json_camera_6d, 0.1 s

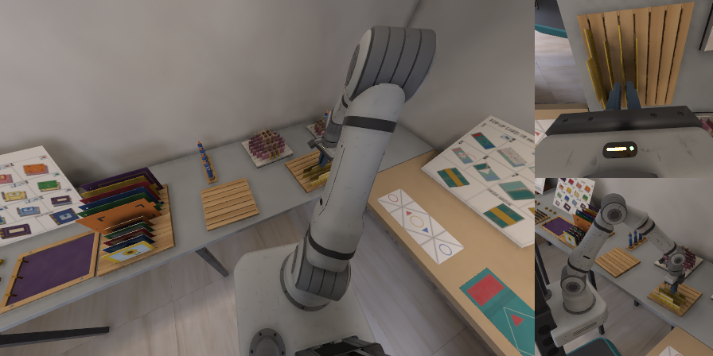R 249 -68 814, 0 61 79, -46 -71 54, 10. Camera 1482, 0 -61 -79
{"arm": {"position": [0.249, -0.068, 0.814], "rotation": [-0.888, 0.365, -0.279, -0.459, -0.706, 0.539], "gripper": 0.010}}

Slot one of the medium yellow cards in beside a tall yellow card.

{"arm": {"position": [0.249, -0.066, 0.816], "rotation": [-0.888, 0.366, -0.278, -0.460, -0.707, 0.538], "gripper": 0.010}}
